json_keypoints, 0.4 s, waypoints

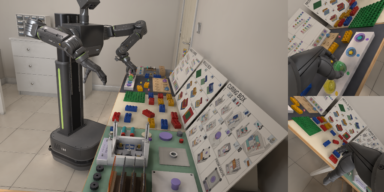R 519 -485 167, 0 0 -100, 87 49 0, 81, tips 13 -10 103, 18 89 104, 3 90 105, -11 90 102, -24 88 86. L 427 61 47, 0 0 -100, -100 -3 0, 19, tips 13 -17 104, 13 -60 105, 5 -37 55, -9 -35 48, -18 -35 44. Base. Camera 1171 -1316 515, -39 85 -36, 90 44 8
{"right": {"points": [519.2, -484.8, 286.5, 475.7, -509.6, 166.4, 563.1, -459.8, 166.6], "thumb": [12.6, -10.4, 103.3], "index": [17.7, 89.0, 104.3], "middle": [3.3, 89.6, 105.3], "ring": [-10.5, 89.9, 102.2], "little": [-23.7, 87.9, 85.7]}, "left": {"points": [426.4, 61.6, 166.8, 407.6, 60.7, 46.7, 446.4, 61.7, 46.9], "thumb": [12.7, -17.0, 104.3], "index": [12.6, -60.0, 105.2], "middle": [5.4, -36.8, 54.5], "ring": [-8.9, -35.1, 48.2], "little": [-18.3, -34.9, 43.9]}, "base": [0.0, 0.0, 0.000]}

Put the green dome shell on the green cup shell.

{"right": {"points": [519.2, -484.7, 286.6, 475.6, -509.4, 166.6, 563.0, -459.6, 166.7], "thumb": [12.5, -10.3, 103.3]}, "left": {"points": [426.3, 61.0, 158.7, 414.4, 60.5, 38.7, 438.8, 61.1, 38.8], "thumb": [12.7, -25.3, 102.8], "index": [13.6, -51.9, 103.6], "middle": [5.4, -36.9, 54.4], "ring": [-9.0, -35.3, 48.1], "little": [-18.0, -34.9, 43.7]}, "base": [-0.1, 0.0, 0.000]}
